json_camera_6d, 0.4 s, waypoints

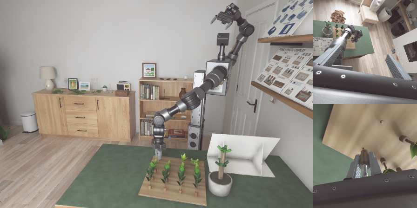R 14 368 1356, -1 96 29, 56 25 -79, 21. L 467 -589 1446, -61 72 -34, -79 -49 37, 110. Base. Camera 1627, 1 -96 -29
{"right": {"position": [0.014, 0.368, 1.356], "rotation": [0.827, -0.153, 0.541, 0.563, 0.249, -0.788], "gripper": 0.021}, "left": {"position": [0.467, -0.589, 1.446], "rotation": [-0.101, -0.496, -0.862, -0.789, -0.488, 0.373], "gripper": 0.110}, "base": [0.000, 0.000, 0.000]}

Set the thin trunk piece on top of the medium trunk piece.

{"right": {"position": [0.116, 0.285, 1.264], "rotation": [0.842, -0.206, 0.498, 0.539, 0.346, -0.768], "gripper": 0.000}, "left": {"position": [0.468, -0.589, 1.446], "rotation": [-0.100, -0.496, -0.862, -0.789, -0.489, 0.373], "gripper": 0.110}, "base": [0.000, 0.000, 0.000]}
